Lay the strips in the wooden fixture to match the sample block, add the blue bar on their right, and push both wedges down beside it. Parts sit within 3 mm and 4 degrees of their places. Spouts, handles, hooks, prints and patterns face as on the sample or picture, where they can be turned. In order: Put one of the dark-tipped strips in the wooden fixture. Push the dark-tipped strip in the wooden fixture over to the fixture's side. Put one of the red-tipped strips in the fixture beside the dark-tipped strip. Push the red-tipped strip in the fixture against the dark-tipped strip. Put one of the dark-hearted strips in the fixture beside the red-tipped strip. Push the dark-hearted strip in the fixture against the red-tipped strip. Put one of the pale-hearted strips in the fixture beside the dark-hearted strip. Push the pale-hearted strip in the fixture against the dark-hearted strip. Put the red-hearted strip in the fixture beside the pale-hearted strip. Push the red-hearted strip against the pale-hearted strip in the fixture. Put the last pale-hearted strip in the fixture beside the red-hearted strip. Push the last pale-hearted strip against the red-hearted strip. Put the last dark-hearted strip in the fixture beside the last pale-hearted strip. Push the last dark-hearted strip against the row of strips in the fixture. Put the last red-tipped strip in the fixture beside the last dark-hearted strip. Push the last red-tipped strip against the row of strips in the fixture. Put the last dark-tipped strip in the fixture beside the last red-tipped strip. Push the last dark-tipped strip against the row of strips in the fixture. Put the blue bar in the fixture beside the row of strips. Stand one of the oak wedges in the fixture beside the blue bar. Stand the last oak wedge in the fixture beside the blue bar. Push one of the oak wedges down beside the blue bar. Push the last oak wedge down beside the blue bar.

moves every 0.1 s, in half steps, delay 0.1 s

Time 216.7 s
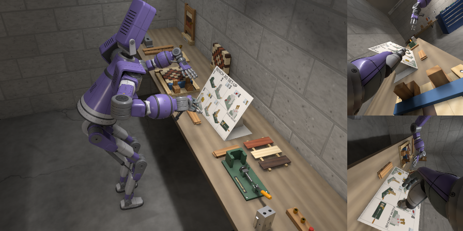C536 R533731584574562527466500594043t515518625i524576626m506576625r490541566e442684521 L523755710521590462461544581029t555396574i527359600m504347602r482355597e439748741

L491476497
L496492499
hold
hold
hold
L500502500501500498500
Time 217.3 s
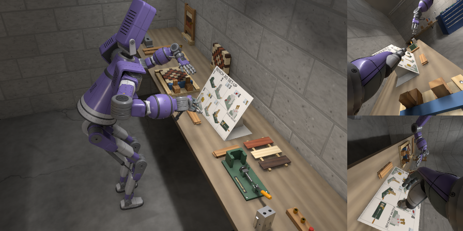C536 R533731584574562527466500594043t515518625i524576626m506576625r490541566e442684521 L520749710521590462461544581028t556396574i527359600m504347602r482355597e438747742

hold
hold
L500500500
hold
hold
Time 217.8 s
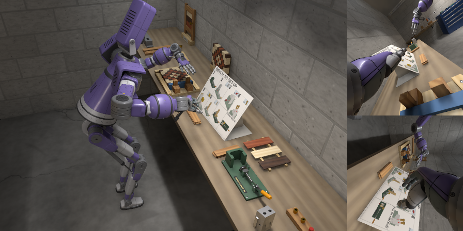C536 R533731584574562527466500594043t515518625i524576626m506576625r490541566e442684521 L520749710522590462461544581028t556396574i527359600m504347602r482355597e438747742

hold
hold
hold
hold
hold
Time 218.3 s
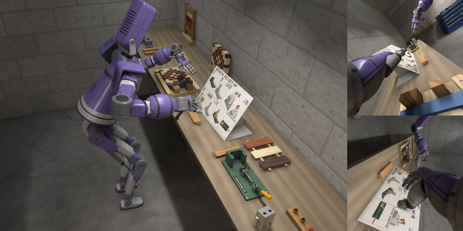C536 R533731584574562527466500594043t515518625i524576626m506576625r490541566e442684521 L520749710522590462461544581028t556396574i527359600m504347602r482355597e438747742

done
